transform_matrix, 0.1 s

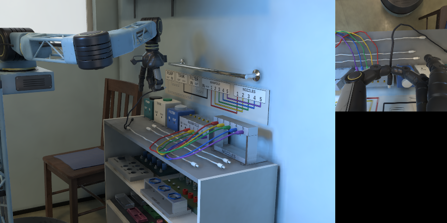R 590 -208 219, 6 1 -100, 16 99 2, 0, tips 0 -12 159, 30 95 176, 0 9 160, -30 94 176. Camera -270 -1702 491, 52 83 -21, 85 -53 0
matrix: -0.986 0.157 0.059 0.590 0.158 0.987 0.008 -0.208 -0.057 0.017 -0.998 0.219; gripper: 0.000; thumb: 0.000 -0.012 0.159; index: 0.030 0.095 0.176; middle: 0.000 0.009 0.160; ring: -0.030 0.094 0.176

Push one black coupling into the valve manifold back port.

matrix: -0.990 0.139 0.029 0.599 0.139 0.990 0.000 -0.226 -0.029 0.004 -1.000 0.168; thumb: 0.000 0.007 0.145; middle: 0.000 -0.021 0.138; ring: -0.030 0.095 0.176
